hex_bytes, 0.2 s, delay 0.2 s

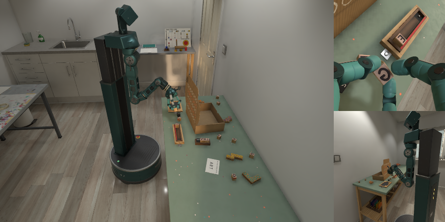R 56 816 1276, 24 63 -74, -94 -5 -35, 20, tips 0 -21 152, 10 6 148, -19 11 152. Base. Camera 929, 0 55 83, 100 1 0

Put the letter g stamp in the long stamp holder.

92889F9D787C6C6772F6B800800800800800800800800800800800800
